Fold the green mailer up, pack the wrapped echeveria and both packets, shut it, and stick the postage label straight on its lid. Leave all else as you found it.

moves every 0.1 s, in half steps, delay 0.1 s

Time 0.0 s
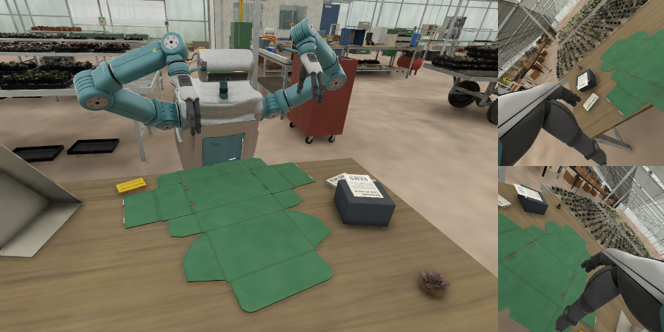C530 R459569433500600500538500408096t515488623i521606624m504606625e383551446 L553557481500600500462500592096t515512623i521394624m504394625e591550540

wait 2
R500502500 L500502500
Re498496502 Le501496504
hold
R500500500e496490503 L500500500e501490508
Re493488505 Le503490510
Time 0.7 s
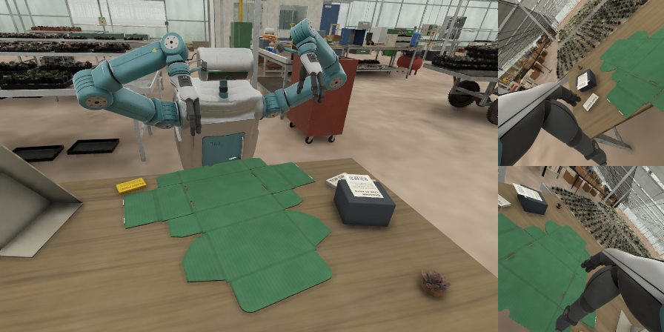C530 R459569433500600500538500407096t515488623i521606624m504606625e383550446 L553557481500600500462500592096t515512623i521394624m504394625e592550541

Re491484507 Le502486512
Re491486505 Le502486512
Re491484507 Le502484514
Re491482507 L500502498e502484514
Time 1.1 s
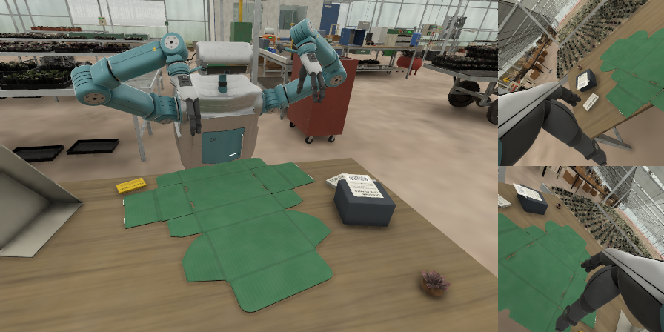C530 R459569433500600500538500408096t515488623i521606624m504606625e381547447 L553557481500600500462500592096t515512623i521394624m504394625e592547543

R500502500e491480509 Le502482516
Re491478509 L500502500e502480516
Re491476509 Le502478518
Re491476509 Le502476518
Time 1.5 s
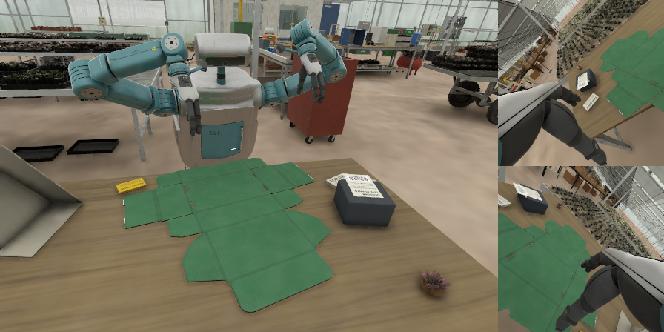C530 R459569433500600500538500408096t515488623i521606624m504606625e379543449 L553557481500600500462500592096t515512623i521394624m504394625e592543547

Re491476509 Le502476518
Re491474509 Le502474518
Re493472511 Le500472518
Re493472509 Le500474518
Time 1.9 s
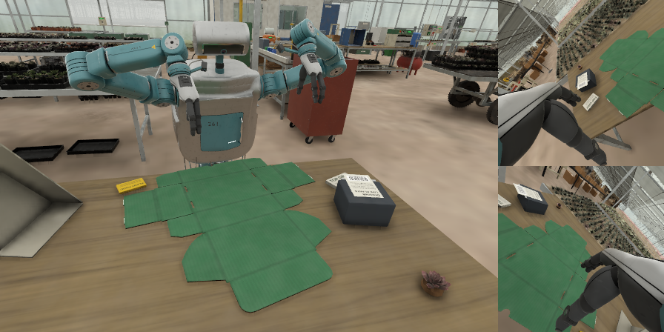C530 R459569433500600500538500408096t515488623i521606624m504606625e377537451 L553557481500600500462500593096t515512623i521394624m504394625e593538551

Re495474509 Le500474516
Re495474509 Le500472516
Re495472509 Le498470516
Re495472509 Le498472514
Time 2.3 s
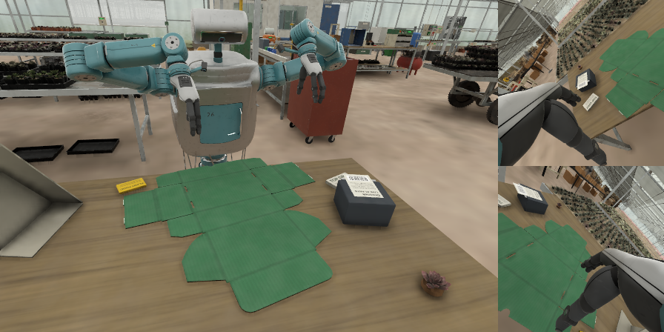C530 R459569433500600500538500407096t515488623i521606624m504606625e376532453 L553557481500600500462500593096t515512623i521394624m504394625e593532554

Re497474508 Le498474514
Re497476508 Le498476512
Re497478506 Le499478510
Re499476506 Le499474510
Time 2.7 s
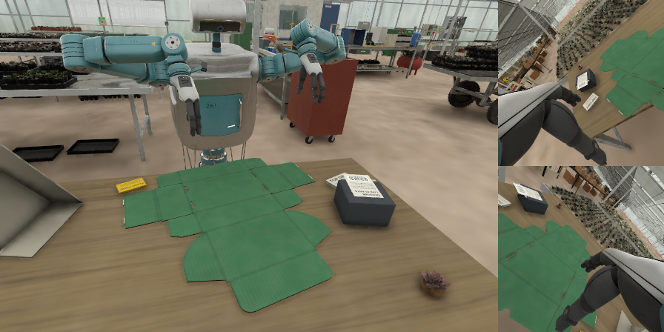C530 R459570433500600500538500408096t515488623i521606624m504606625e375526455 L553557481500600500462500593096t515512623i521394624m504394625e592526557

Re499472508 Le498470512
Re499472508 L500500502e497470510
R500500500e499474506 Le497472510
Re499478506 Le497474508
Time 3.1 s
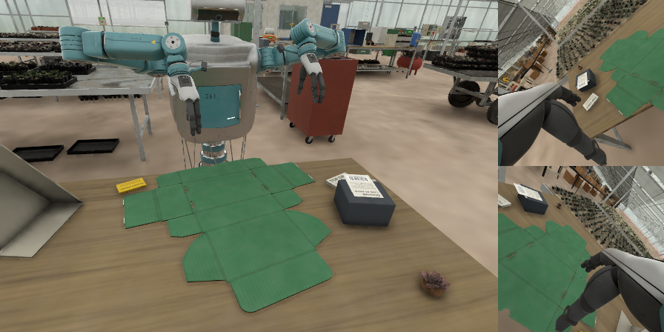C530 R459569433500600500538500408096t515488623i521606624m504606625e375520456 L553557481500600500462500593096t515512623i521394624m504394625e592520559

Re499478504 L500498500e497476506
R500496500e501476506 Le497474506
Re501480504 Le498478504
Re499484504 Le498484502
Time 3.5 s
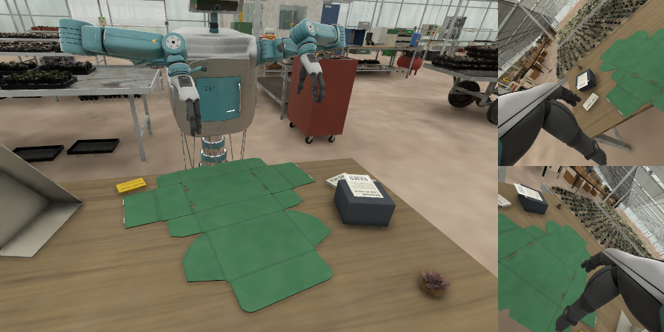C530 R459569433500600500538500408096t515488623i521606624m504606625e376515457 L553557481500600500462500593096t515512623i521394624m504394625e591515560

Re500488502 L500498500e498486502
Re500490502 Le498488502
Re500492502 Le500492502
hold
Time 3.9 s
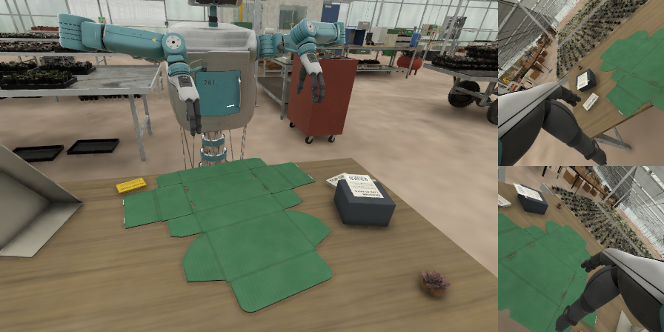C530 R459569433500600500538500408096t515488623i521606624m504606625e376513458 L553557481500600500462500593096t515512623i521394624m504394625e591511561

hold
hold
hold
hold
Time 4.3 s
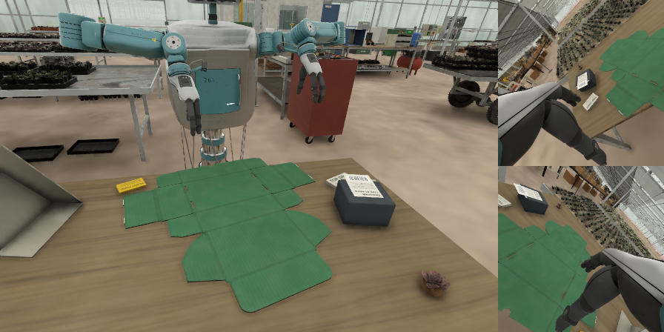C530 R459569433500600500538500408096t515488623i521606624m504606625e376512458 L553557481500600500462500593096t515512623i521394624m504394625e591511561

hold
hold
B503497498
B511489492
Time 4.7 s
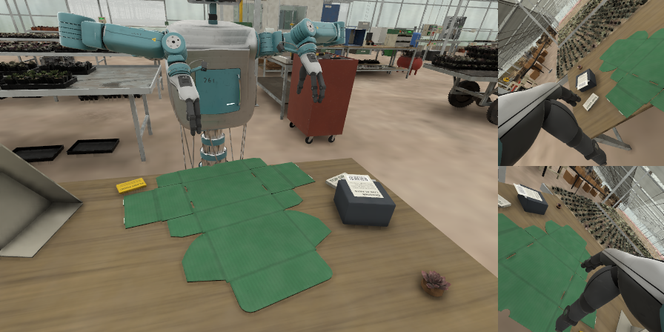C530 R459569433500600500538500408096t515488623i521606624m504606625e376512458 L553557481500600500462500593096t515512623i521394624m504394625e591511561

B520477485
B529467478
B535461474
R498500498 B537458472
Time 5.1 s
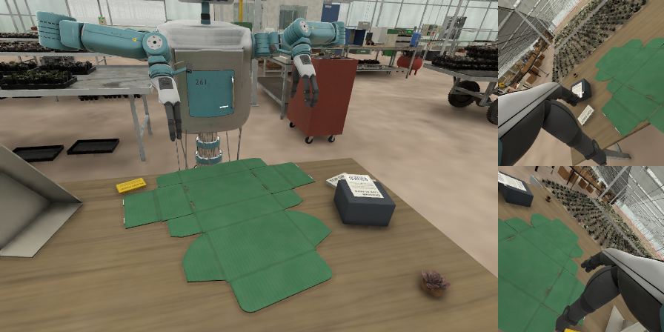C530 R445569419500600500533500406096t515488623i521606624m504606625e366512451 L542557463500600500467500594096t515512623i521394624m504394625e585511545

B537458472
B534462475
B527470480
B518479486
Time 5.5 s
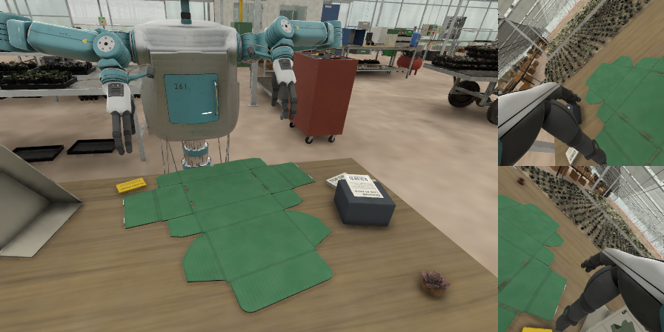C530 R422569399500600500525500403096t515488623i521606624m504606625e346512437 L522557434500600500475500597096t515512623i521394624m504394625e572511512

B509490493
hold
L504500502
hold
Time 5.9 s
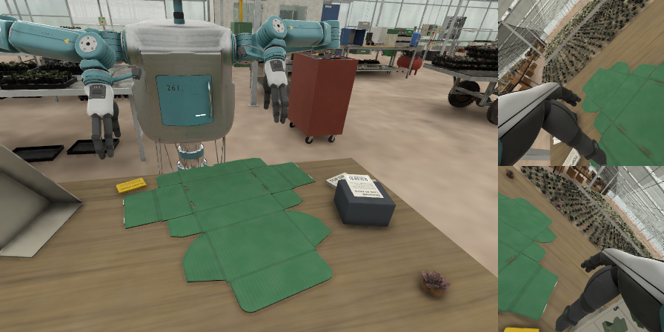C530 R417569395500600500524500403096t515488623i521606624m504606625e339512433 L518557429500600500477500597096t515512623i521394624m504394625e567511502

hold
hold
hold
hold
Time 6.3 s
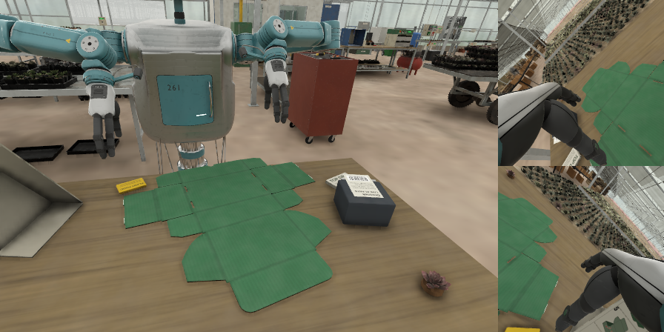C530 R417569396500600500524500403096t515488623i521606624m504606625e339512433 L518557429500600500477500597096t515512623i521394624m504394625e567511502

R496518512500494500500t500504501i500497501m500496500
R493538525500488500500t500509501i500491501m500491500
R489554539500482500500t500511501i500489501m500488500
R486564547500476500500t500513500i500488500m500488500
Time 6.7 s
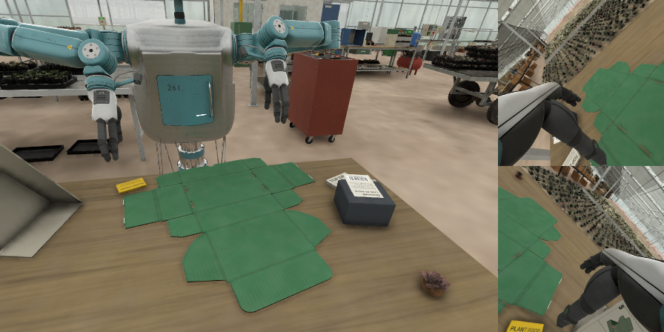C530 R416574399500600500529500404090t515494624i521599626m504600625e337514434 L518557429500600500477500597096t515512623i521394624m504394625e567511502

R485570551500474500500t500504501i500499500m500499500
R485572551500476500500t500518501i500490501m500494500
R485572551500476500500t500503500i500497500m500496500e475532519
R485568551500476500500t500511500i500493501e477528519
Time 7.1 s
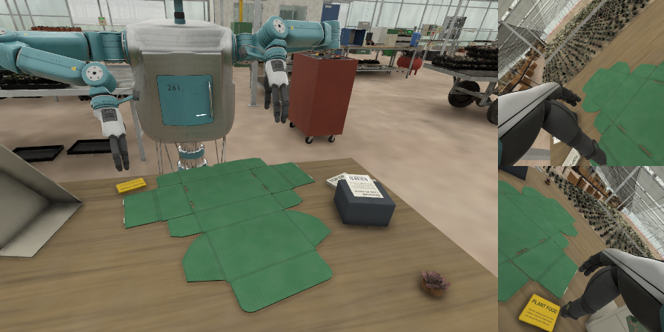C530 R413587408500600500544500410074t515504625i521592626m504594625e331522437 L518557429500600500477500597096t515512623i521394624m504394625e567511502

R488558543502480500500t500494499i500503499
R490546533502484498500t500502500i500499500m500498500
R494526517t500494499i500501499m500499500
R497508506500496500500
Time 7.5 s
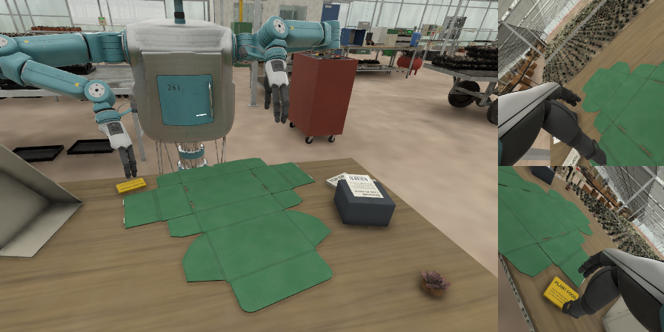C530 R411601418500600500558500418065t515509625i521588626m504588625e327528441 L518557429500600500477500597096t515512623i521394624m504394625e567511502

Rm500501500
Ri500501500
R500502500
R500518500
R500536502
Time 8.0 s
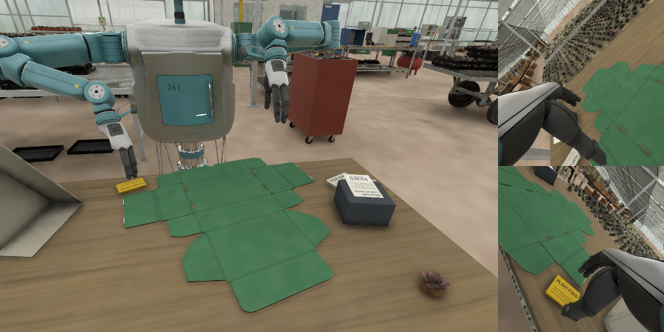C530 R411601418500600500559500419069t515505624i521589625m504589625e327528441 L518557429500600500477500597096t515512623i521394624m504394625e567511502

R498546502500498500500
R498548502
R499540504500498500500
R500528502
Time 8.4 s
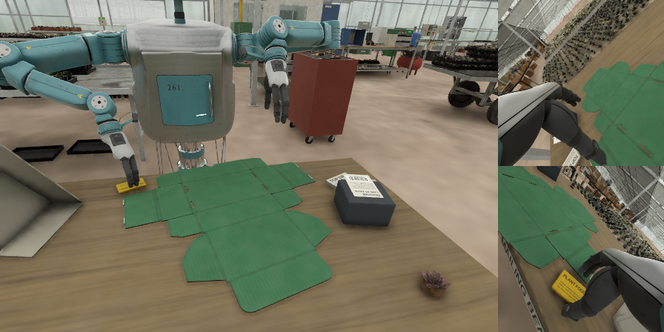C530 R410610418500600500559500419069t515505624i521589626m504589625e328533441 L518557429500600500477500597096t515512623i521394624m504394625e567511502

R500518500
R500514498e502502496
R500508500e502498496
hold
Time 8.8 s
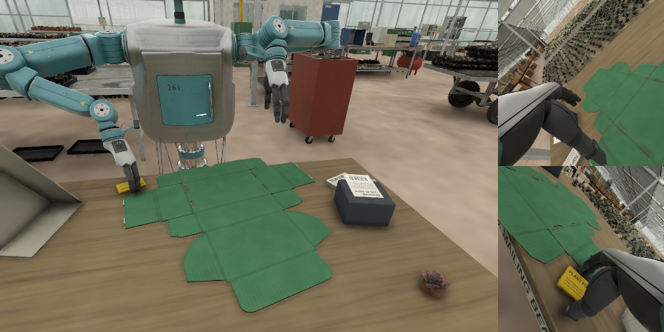C530 R410614418500600500560500420069t515505624i521589626m504588625e329535440 L518557429500600500477500597096t515512623i521394624m504394625e567511502

hold
R500500502t500504500i500498500m500497500
R500496502t500506500i500496500m500495500
Rt500506500i500496500
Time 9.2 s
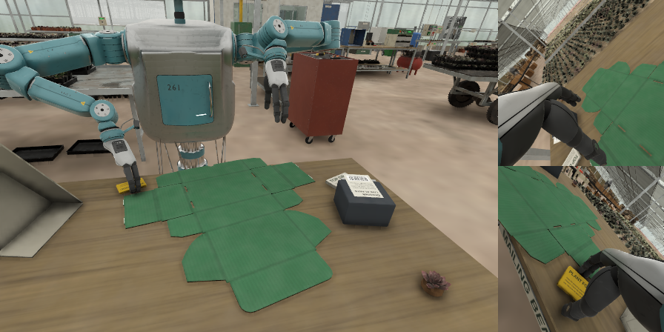C530 R410614419500600500560500420067t515506624i521588626m504588625e329535440 L518557429500600500477500597096t515512623i521394624m504394625e567511502

Rt500505500i500495500m500495500
Rt500505500i500495500m500495500
Rt500504500i500495500m500495500
Rt500504500i500495500m500495500
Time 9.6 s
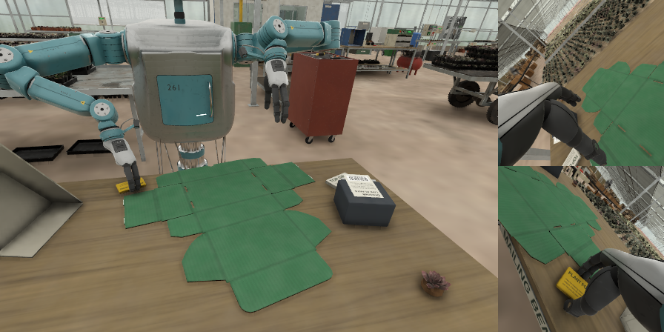C530 R410614419500600500560500420055t515512624i521583625m504582625e329535440 L518557429500600500477500597096t515512623i521394624m504394625e567511502

Rt500504500i500495500m500495500
Rt500504500i500495500m500495500
Rt500499500i500495500m500501500
Rt500503500i500498500m500499500
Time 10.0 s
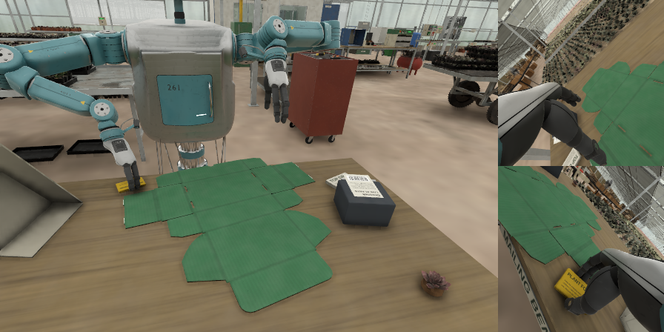C530 R410614419500600500560500420047t515515624i521577626m504577625e329535440 L518557429500600500477500597096t515512623i521394624m504394625e567511502

Rt500509499i500496499m500498499
Rt501515498i500493499m500496499
hold
R500498500t501514498i500491499m500495499
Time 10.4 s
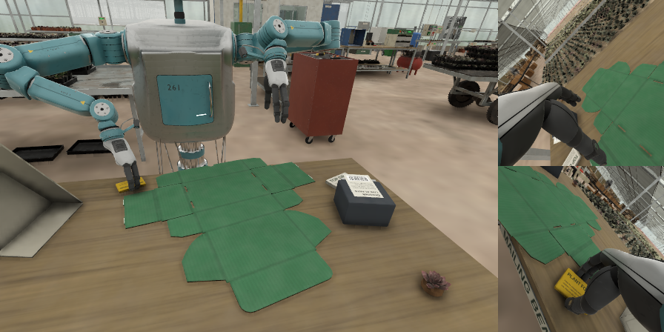C530 R410614419500600500560500420046t515516624i521576625m504577625e329535440 L518557429500600500477500597096t515512623i521394624m504394625e567511502

R500488500
R498476500
R488466496500504500500t501512498i499491498m500495499
R474460495500508500500t501512498i499491498m500495499
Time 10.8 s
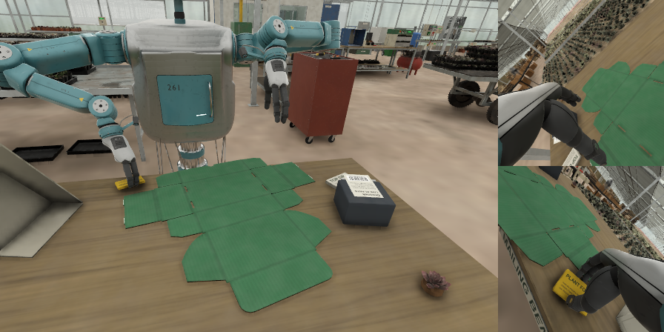C530 R410610419500600500559500419038t515520624i521573625m504574624e328534440 L518557429500600500477500597096t515512623i521394624m504394625e567511502

R449472491500514500500m500495500
R423488488500520500500i500492499m500496500
R411498487500524500500
R409498484500526500500
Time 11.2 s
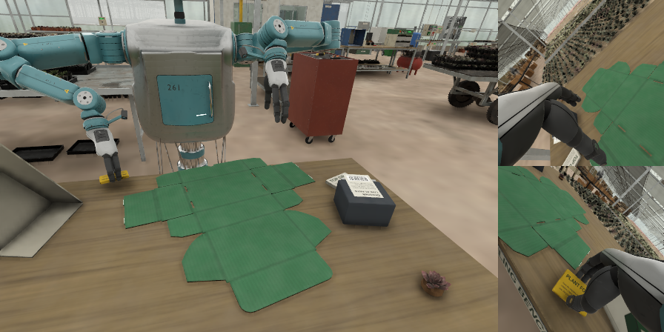C530 R398605416500600500549500413038t515520624i521572625m504573625e320530449 L518557429500600500477500597096t515512623i521394624m504394625e567511502

R409498484500526500500
R409500484500526500500
R409500486500524502500
R411502487500524502500
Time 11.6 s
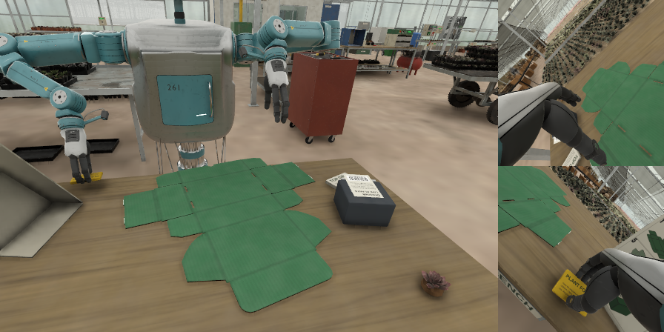C530 R378605413500600500532500405038t515520624i521572625m504573625e310529465 L518557429500600500477500597096t515512623i521394624m504394625e567511502

R427510489500520500500
R445522491500516500500
R469530494500510502500
R490534499
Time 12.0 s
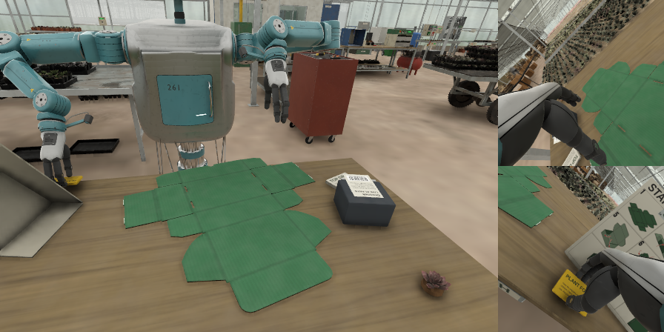C530 R364608411500600500519500402038t515520624i521572625m504573625e306528475 L518557429500600500477500597096t515512623i521394624m504394625e567511502

R500528498
R500518500
R500508500
hold
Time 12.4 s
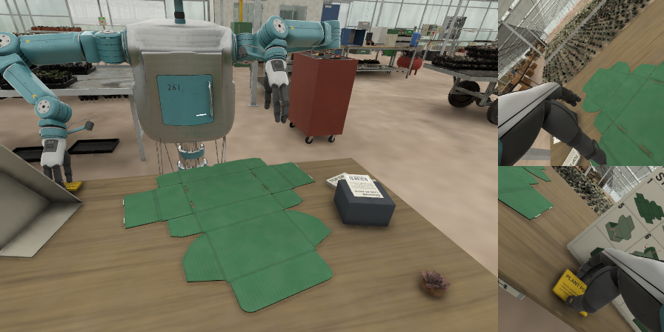C530 R364612411499600500518500402038t515520624i521572625m504573625e307529473 L518557429500600500477500597096t515512623i521394624m504394625e567511502

hold
R500498502t501506499i500496499m500498499
R500492502t501500500i500500501m500499500
R500490500t500499500i500501500m500501500
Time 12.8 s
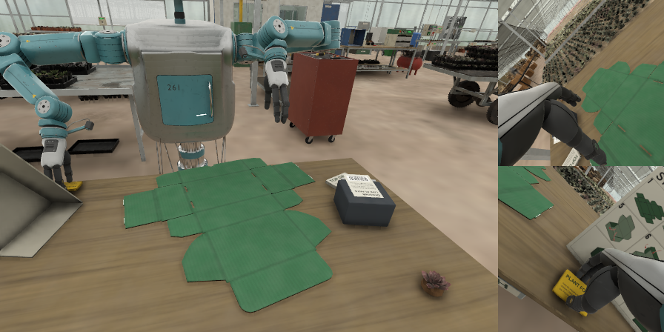C530 R364612411499600501518501402038t515519624i521572625m504573625e307529473 L518557429500600500477500597096t515512623i521394624m504394625e567511502

Rt500498500i500502500m500502500
Rt500498500i500503499m500503500
Rt500495500i500506500m500506500
R500492500500500498500t500490500i500511500m500510500
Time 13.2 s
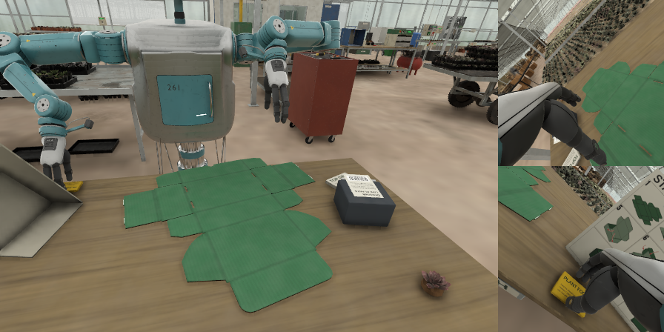C530 R364611411499600500518500402043t515517624i521575625m504575625e307529474 L518557429500600500477500597096t515512623i521394624m504394625e567511502

R500480500t500489500i500511500m500511500
R500462500t500492500i500508500
R504450499500498500500
R524446499500490500500
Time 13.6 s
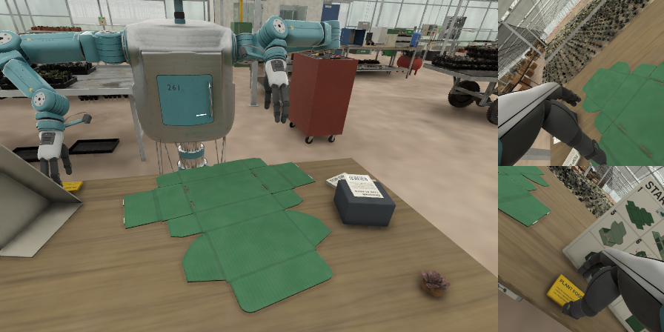C530 R364605411500600500518500402065t515507624i521586625m504586625e306528476 L518557429500600500477500597096t515512623i521394624m504394625e567511502

R549450498500480500500
R567464498500472500500
R577476498500470500500
R581484498500468500500
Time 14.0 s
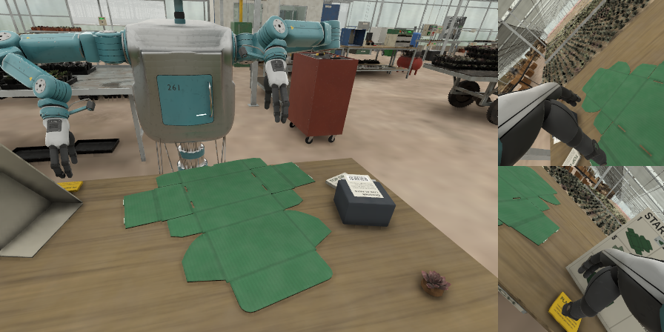C530 R375596411500600500533500406066t515506624i521587625m504587625e307528474 L518557429500600500477500597096t515512623i521394624m504394625e567511502

R579484498500468500500e526492435
R567486498500472500500
R551488498500480500500
R528496502500488500500
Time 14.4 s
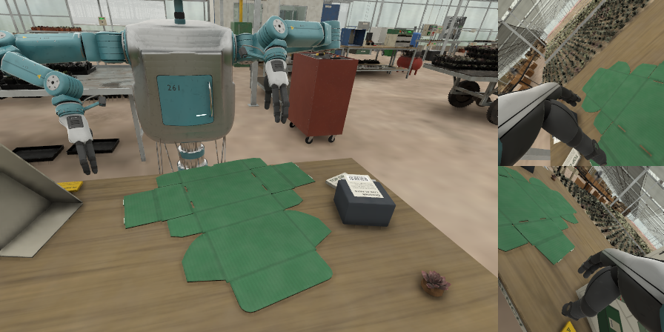C530 R390593410500600500553500415066t515506624i521587625m504587625e312526461 L518557429500600500477500597096t515512623i521394624m504394625e567511502

R510498501
hold
R500500500
hold
Lt517491502i501493497m500497500
Lt548461497i502480490m500484497
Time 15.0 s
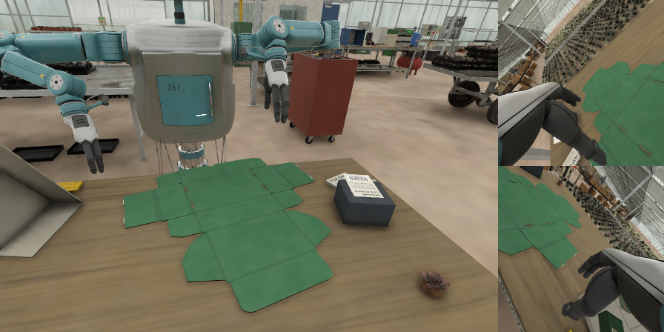C530 R392593410500600500556500417066t515506624i521587625m504587625e313526458 L518557429500600500477500597096t515512623i521394624m504394625e567511502

Lt559431479i504471482m500471491
Lt539411459i505469476m500462482
Lt500419455m500470481
Lt482448469
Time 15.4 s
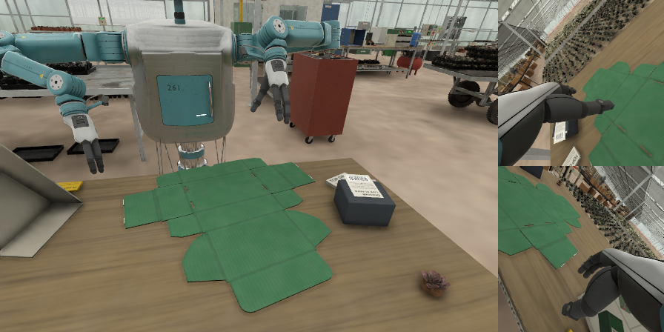C530 R392593410500600500555500417066t515506624i521587625m504587625e313526458 L518557429500600500477500597069t578450606i525367608m504365617e567511502

Lt480477487m500493492
Lt488492497i500496495
Ri500501500 Lt493496499
Rt516509501i500510499m500505501 Lt496497499
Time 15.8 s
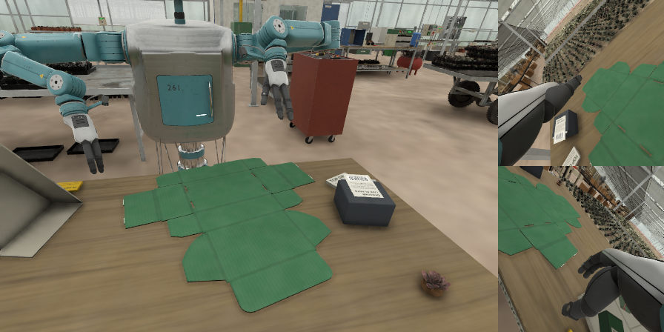C530 R392593410500600500555500417066t515506624i521587625m504587625e313526458 L518557429500600500477500597030t560399576i526360601m504347602e567511502

Rt544532494i502528493m500519501
Rt555557477i504544482m500539496
Rt538573460i504540479m500554481
Rt501571455i503528480m500546477
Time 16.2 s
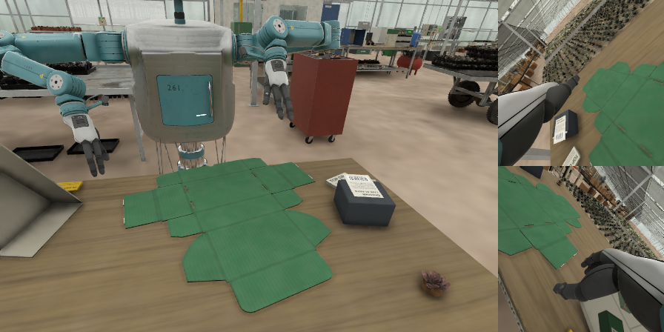C530 R392593410500600500555500417063t556532620i523614619m504607626e313526458 L518557429500600500477500597028t556396574i526360601m504347602e567511502

Rt485546469i502513487
Ri501507492m501510490
Rt489507497
Rm500501498
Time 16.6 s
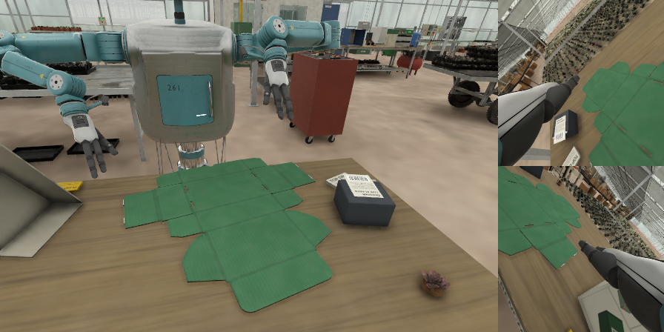C530 R392593410500600500555500417032t563600576i526641600m504652604e313526458 L518557429500600500477500597028t556396574i526359601m504347602e567511502

hold
L498502500500502500500
L496506498502506500500
L494510497502508500500e503516494
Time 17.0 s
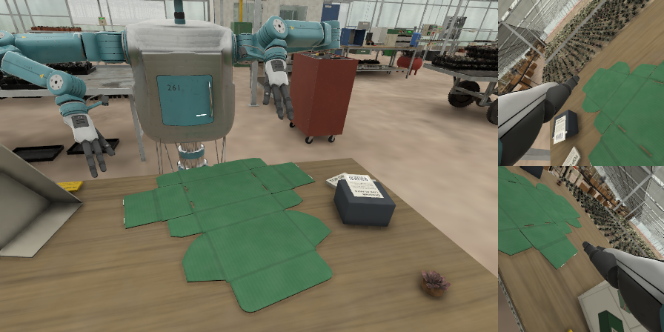C530 R392593410500600500555500417029t555604574i527643597m504653602e313526458 L518557429500600500477500597028t556396574i526359601m504347602e567511502

L493512495502508502500e501522492
L491514495504512502500e503528494
L489516495504514502500e501528492
L491518495502514502500e501530494
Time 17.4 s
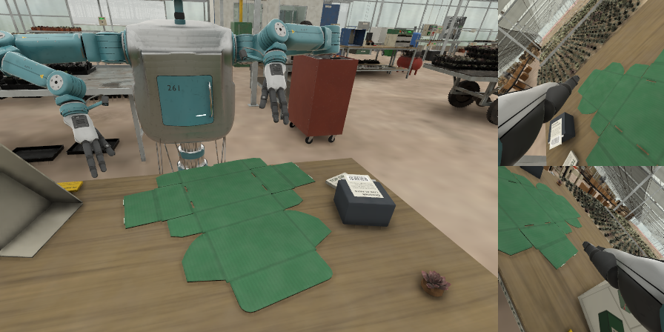C530 R392593410500600500555500417029t555604574i527643597m504653602e313526458 L516559428499600502484498599028t556396574i526359601m504347602e567515501

L491520495501516504500e501536496
L493524495503518504500e502544498
L495526495503518504500e502546500
L497530496501518504500e501550504
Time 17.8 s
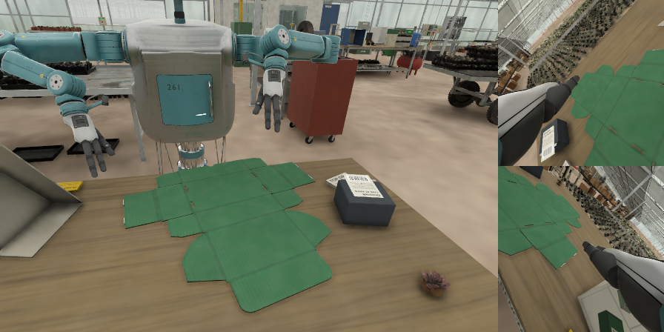C530 R392593410500600500555500417029t555604574i527643597m504653602e313526458 L514563427497600504496496600028t556396574i526359601m504347602e568523500

L501530496501518504500e499550506
L504532497501516504500e499548508
L508534497499516506500e498550514
L514536500499514506500e497552520
